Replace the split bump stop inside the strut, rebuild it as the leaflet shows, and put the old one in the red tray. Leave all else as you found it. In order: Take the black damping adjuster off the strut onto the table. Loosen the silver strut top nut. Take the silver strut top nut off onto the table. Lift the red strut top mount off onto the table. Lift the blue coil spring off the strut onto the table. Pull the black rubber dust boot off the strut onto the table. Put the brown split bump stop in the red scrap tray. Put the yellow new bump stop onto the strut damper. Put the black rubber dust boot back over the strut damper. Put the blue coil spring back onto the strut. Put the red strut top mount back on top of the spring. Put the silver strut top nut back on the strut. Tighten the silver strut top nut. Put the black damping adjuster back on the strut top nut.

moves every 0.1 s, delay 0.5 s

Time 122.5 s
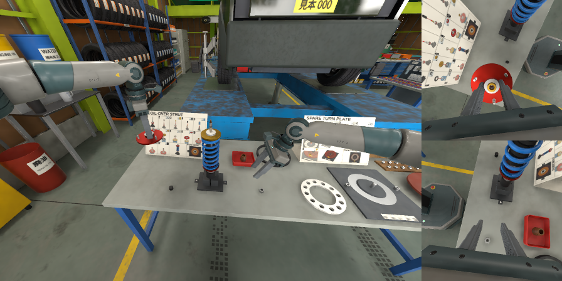C536 R555632363466594503501497600050e641555304 L430587387500600499544499410041e384518315 E500536

R515533499503486486500 L557468491500501500500e541480509
R510526499502489489500 L561479490e542486511
R506516500501493493500 L564488489e543490512
L565495489e544493512
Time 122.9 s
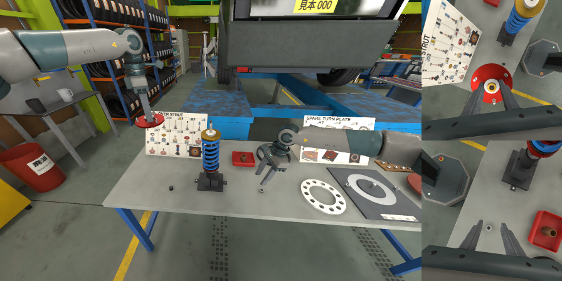C536 R563645363484599499480498598050e637556309 L439566386500600500544500410041e393508314 E500536

L565498489
L565498489
L565498489
L564499489
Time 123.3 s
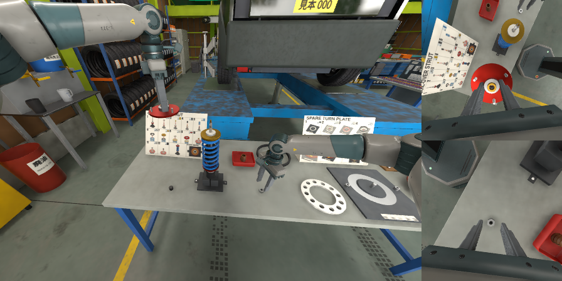C536 R567655363498600500465500594050e632558313 L460558383499600500543500410041e406502317 E500536

L555504490
L543508492
L526512494
L512513496e510505504
